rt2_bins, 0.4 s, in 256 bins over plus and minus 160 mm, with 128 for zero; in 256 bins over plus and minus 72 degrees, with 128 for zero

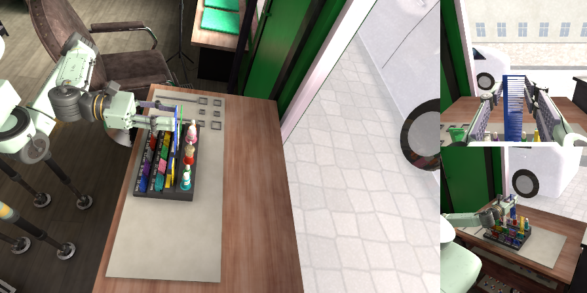R 695 -11 313, 100 1 0, 1 -100 0, 40. Base. Camera 767 -429 798, 11 57 -81, 99 4 16

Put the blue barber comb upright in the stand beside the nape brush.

0 128 128 101 128 128 128 184 128 128 128
